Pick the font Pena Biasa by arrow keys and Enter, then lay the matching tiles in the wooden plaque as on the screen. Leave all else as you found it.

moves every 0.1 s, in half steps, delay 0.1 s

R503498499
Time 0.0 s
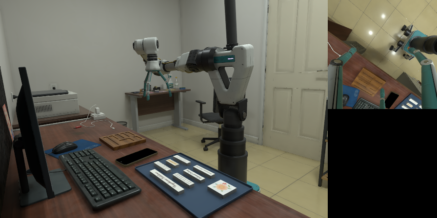C511 R485535557500600500566500425175t500404700i583548700m417548700e494494639

R503494499
R504482500e504506502
R504466500499500502500e503498499
R504452500e501482498
R504440500e499470497
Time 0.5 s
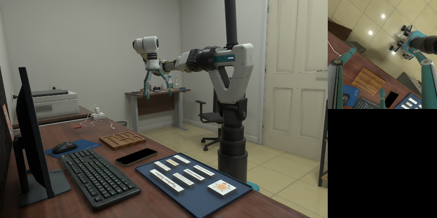C511 R485532557500600499566500425175t500404700i583548700m417548700e493492639

R504430500e495462496
R503436499e499460497
R503440499e501458498
R503444499e504460502
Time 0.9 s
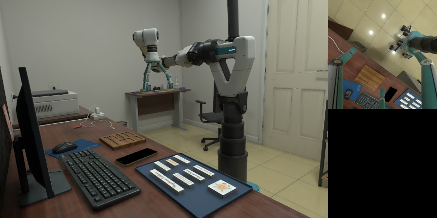C511 R485521557500600500566500425175t500404700i583548700m417548700e491484638

R503446499e505462503
R503446499e505460503
R503450499e505464503
R503450499e504468502
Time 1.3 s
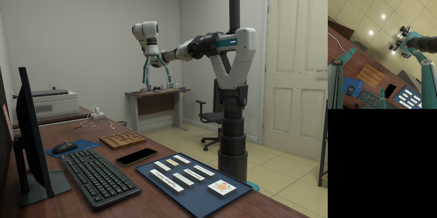C511 R485512557500600500566500425175t500404700i583548700m417548700e491475637

R503458497e505474503
R503454497e504472500
R503450499e504470500
R503450499500500500500e504472500
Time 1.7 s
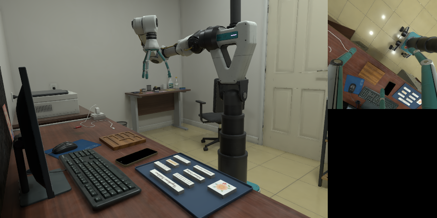C511 R485505557500600500566500425175t500404700i583548700m417548700e491468637

R503458499e506474501
R503470499e508482502
Re510494502
hold
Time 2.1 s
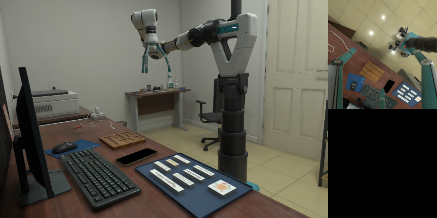C511 R485498557500600500566500425175t500404700i583548700m417548700e491462637

R503496497500500500500
hold
hold
hold
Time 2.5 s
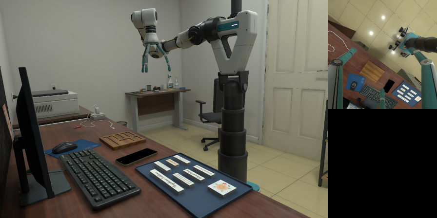C511 R485498557500600500566500425175t500404700i583548700m417548700e491462637

B500502500
B502512500
B505527500
B506537500
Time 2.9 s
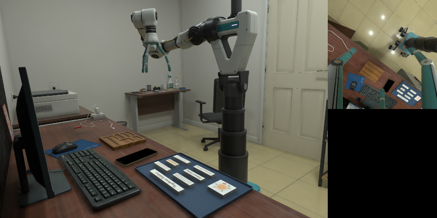C511 R486499555501600499566499425175t500404700i583548700m417548700e493461633

B506537500
R511492490 B504524500
hold
hold
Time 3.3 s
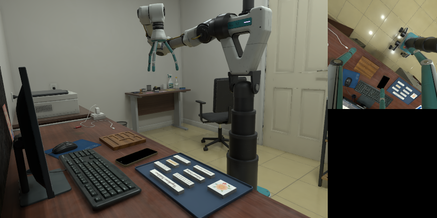C511 R496497541499600501566502425175t500404700i583548700m417548700e500461623

hold
R493502510 B500502500
R501498494
R504498478497504501500
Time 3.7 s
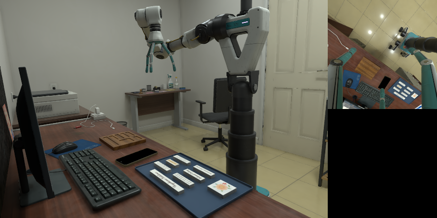C511 R492499545501600499566499425175t500404700i583548700m417548700e500463624

R495502467495508502500e499518497
R475512469489512499500e503536497
R460518462483516499500e505546494
R450524455480518500500e504550491
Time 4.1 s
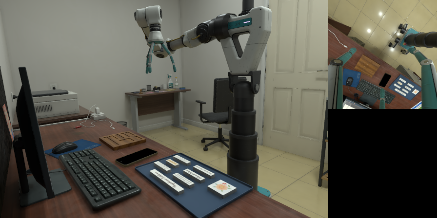C511 R489500538500600494561495421175t500404700i583548700m417548700e500464622

R441530446477522498500e503556488
R434534438476524500500e499560482
R425540428474526499500e496562476
R418544420475526502500e489562466
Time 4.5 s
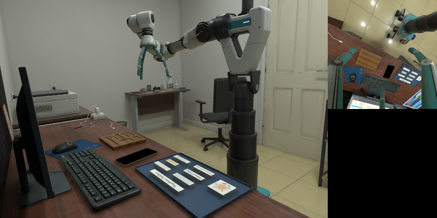C511 R478506528500598481550483415175t500404700i583548700m417548700e498471620

R412550413475526502500e487566461
R408554404474526503500e484566453
R407560397476524504500
R407562393477522507500e479556442
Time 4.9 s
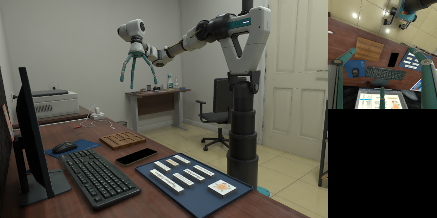C511 R461516512496594467537471412175t500404700i583548700m417548700e495480611

R408564389481520509500e476548438
R412564386482520511500e473538435
R417562384485516513500e469526433
R421560384486514516500e468516432
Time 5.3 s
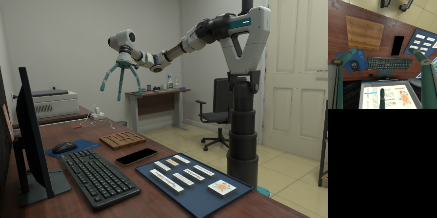C511 R444527492488590459528464411175t500404700i583548700m417548700e489488599

R427554387490510517500e467508429
R431548393491508520500e468502430
R436540400494506522500e468494432
R440532406495504524500e470490436
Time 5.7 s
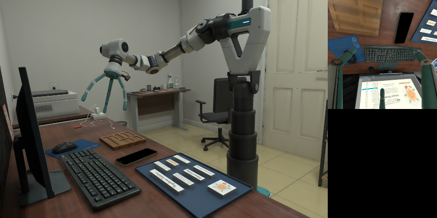C511 R431536473477587456528462412175t500404700i583548700m417548700e483489586

R445524415498502523500e471486438
R451516424498500523500e475484444
R458510434499498522500e479482451
R464504446500498520500e482482458
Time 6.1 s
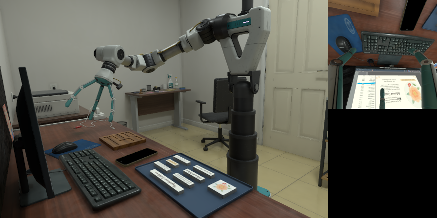C511 R421540461467583456531465412175t500404700i583548700m417548700e479487577

R469500457501498518500e486482465
R476498467500498513500e489486475
R484496477499500511500e492490483
R493496486499500506500
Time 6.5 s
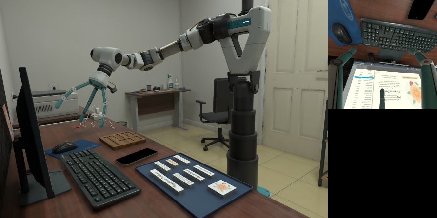C511 R415540453460580455536469412175t500404700i583548700m417548700e476483570

hold
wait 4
R504496502
R505494503
hold
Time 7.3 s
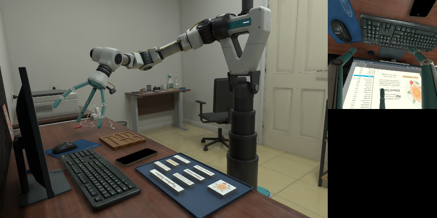C511 R414540452458579455536469412175t500404700i583548700m417548700e475483569

hold
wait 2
Rt500512505i493497503m507496503
Rt500562515i469485512m529483512
Rt500605508i438469514m560465514
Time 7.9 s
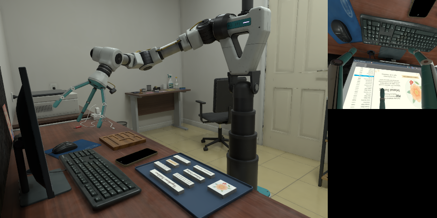C511 R414540452458579455536469412166t500414704i578546702m421545702e475483569

Rt500629481i427464508m570459508
Rt500609457i454478502m544474502
Rt500559467i482492499m517489499
Rt500519486i491495499m508495499
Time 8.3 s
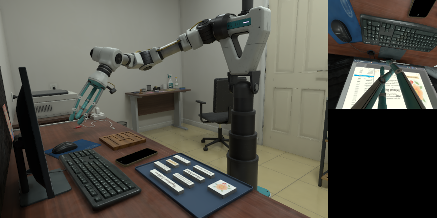C511 R414540452458579455536469412048t500570681i505511714m491504714e475483569

Rt500495504i494496498m506497498
Rt500474516i495495487m505497487
Rt500449522i499494461m503500462
Rt500440517i512500443m490510445
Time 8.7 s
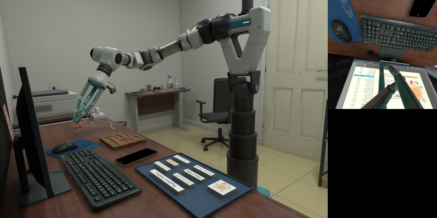C511 R414539452458579455536469412033t500558688i498507705m500495704e475483569

Rt500458507i511500449m485514453
Rt500475505i509504471m488512476
Rt500489502
Rt500493500i504502498m498501497
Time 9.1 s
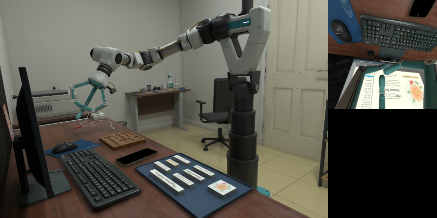C511 R414539452458579455536469412009t500506700i511506648m488507648e475483569

Rm499501498
R507502499504500500500
R509512500509498500500
R516528499517496501500
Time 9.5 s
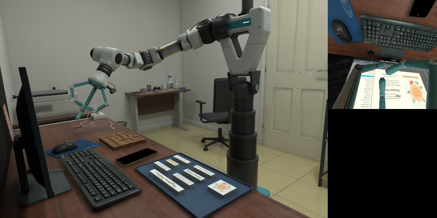C511 R415540452458579456536470412008t500500699i514508646m486508646e475483568

R523546502523494502500
R530562501531494504500
R534572503538492504500
R537576502541492506500
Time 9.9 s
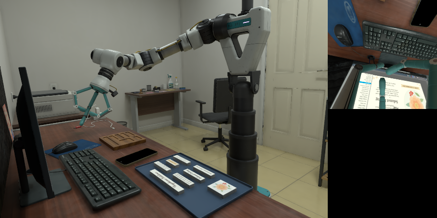C511 R418549453459585466539483410008t500500699i514508646m486508646e475485562

R537578502542492509500
R537578502541492510500
R534578503539492511500
R529572500534494512500
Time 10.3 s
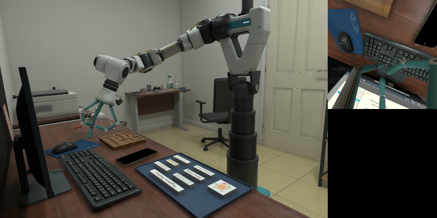C511 R424563455456589485544507411008t500500699i514508646m486508646e476488551

R522564499530494512500
R516554499522496510500
R511546501515498507500
R506538501
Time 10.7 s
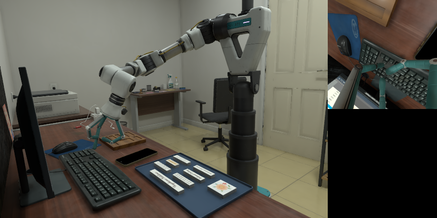C511 R427575456451587499546525415008t500500699i514508646m486508646e478492542

R504532500
R502522501
hold
R503494499e496492498
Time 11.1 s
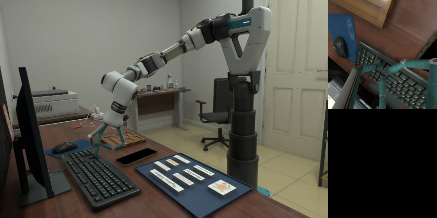C511 R427580456450587500546527415008t500500699i514508646m486508646e479493541

R503484499
R503488499t500500501
R502502501
R504510502
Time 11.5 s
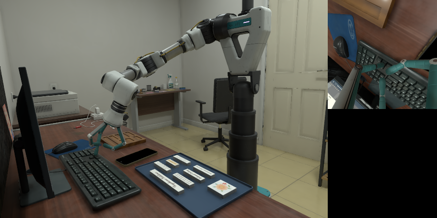C511 R427579456450587500546527415008t500500700i514508646m486508646e478492541

hold
R503496499
R503486499t500500499
R503490499
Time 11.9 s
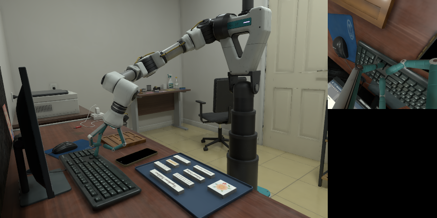C511 R427580456450587500546527415008t500500700i514508646m486508646e478492541

R503500499
R504510502
hold
R502496501t500500501
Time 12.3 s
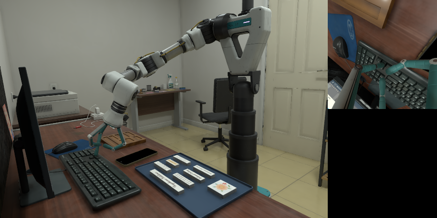C511 R427580456450587500546527415008t500500699i514508646m486508646e479493541

R502484501
R502476501
R503474499
R503480499
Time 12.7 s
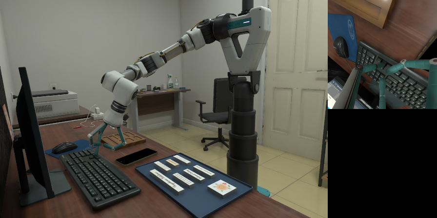C511 R427578456450587500546527415008t500500700i514508646m486508646e478492542

hold
hold
hold
R502494490
R504492478
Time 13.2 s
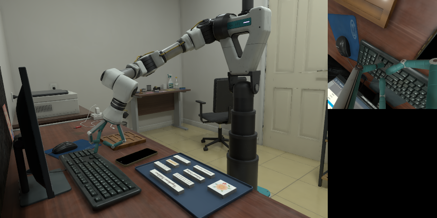C511 R427576456450587500546527415008t500500700i514508646m486508646e478491541

R504490458
R505492443
R506496435
R508502435
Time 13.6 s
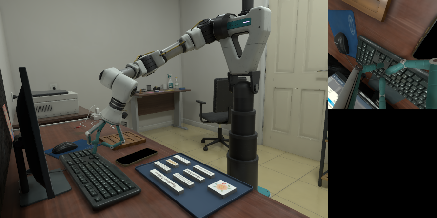C511 R427575448450587500546527415008t500500700i514508646m486508646e479491533

R507506448
R504510462
R503518479
R502522492
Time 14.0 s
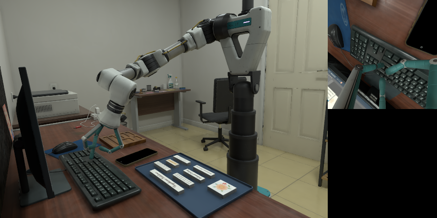C511 R427577440450587500546527415008t500500700i514508646m486508646e482492525

R503518497
R503506499
R504492502
R502480501
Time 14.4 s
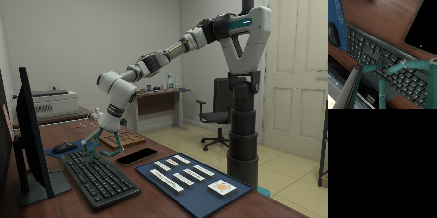C511 R427579439450587500546527415008t500500700i514508646m486508646e483493524

R502462501498500499500t500501499
R504448500495502496500
R508438497485508489500
R511434494475512482500
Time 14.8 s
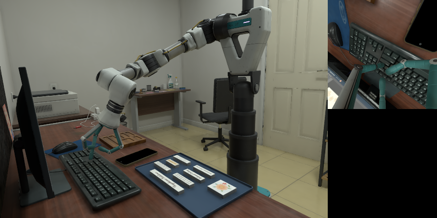C511 R428574439451587499546525415009t500501699i514508646m486508646e480490527

R514430493466516478500
R519432491462516478500
R526438488463516480500
R528444487464514483500
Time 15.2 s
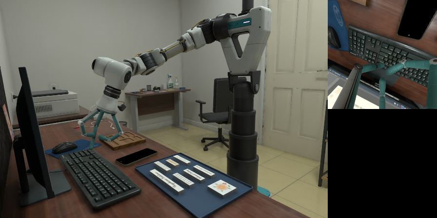C511 R431563437462591485540502408009t500501699i514508646m486508646e478489536

R526452486469512486500
R525462489473510487500
R519472491479508493500
R514482493486506496500
